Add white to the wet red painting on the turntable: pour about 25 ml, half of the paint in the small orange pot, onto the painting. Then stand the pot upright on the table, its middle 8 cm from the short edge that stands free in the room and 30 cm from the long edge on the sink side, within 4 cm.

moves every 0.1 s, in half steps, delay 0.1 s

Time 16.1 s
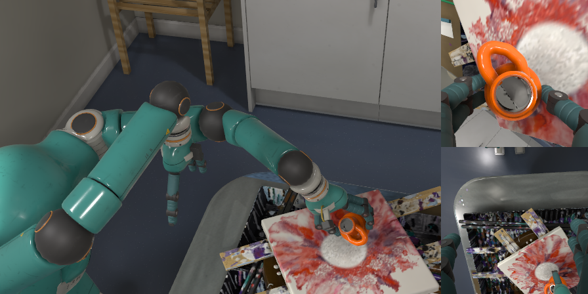C542 R460743485499600500531500595126t500425646i512574647m488574647e415709431 L547789496553585503415552510059t500537645i512462647m488460647e475756555

hold
L500498500
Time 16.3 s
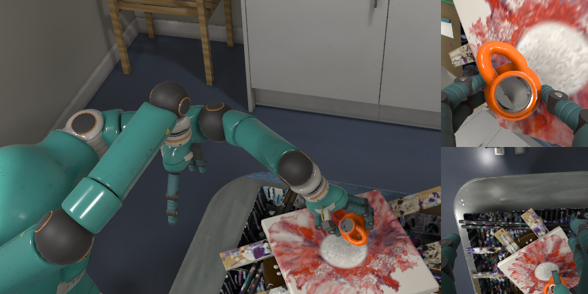C542 R460743485499600500531500595126t500425646i512574647m488574647e415709431 L547789496553585503415552510059t500537645i512462647m488460647e475756555

hold
hold
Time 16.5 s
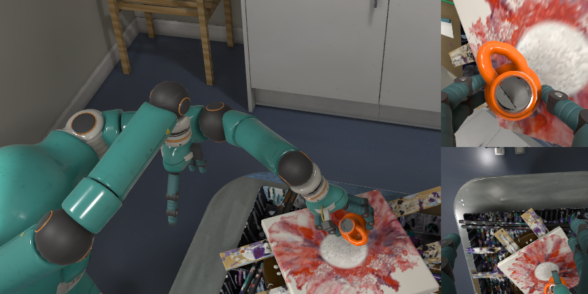C542 R460743485499600500531500595126t500425646i512574647m488574647e415709431 L547789496553585503415552510059t500537645i512462647m488460647e475756555

hold
hold
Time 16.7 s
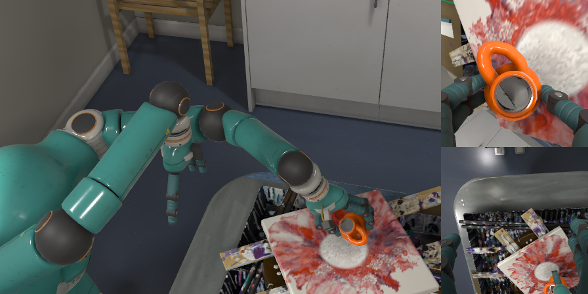C542 R460743485499600500531501595126t500425646i512574647m488574647e415709431 L547789496553585503415552510059t500537645i512462647m488460647e475756555

hold
hold
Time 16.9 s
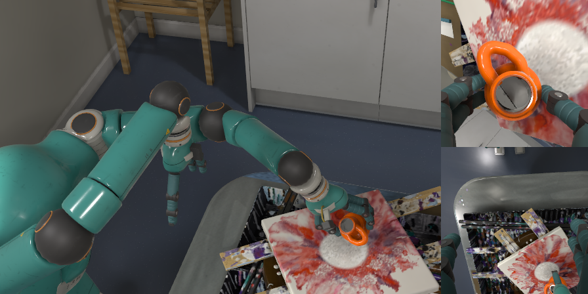C542 R460743485499600500531501595126t500425646i512574647m488574647e415709431 L547789496553585503415552511059t500537645i512462647m488460647e475756555

hold
hold
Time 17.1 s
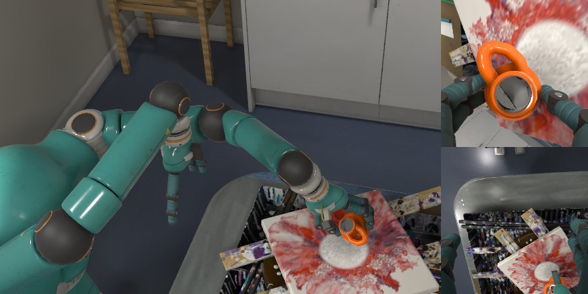C542 R460743485499600500531501595126t500425646i512574647m488574647e415709431 L547789496553585503415552511059t500537645i512462647m488460647e475756555

hold
hold
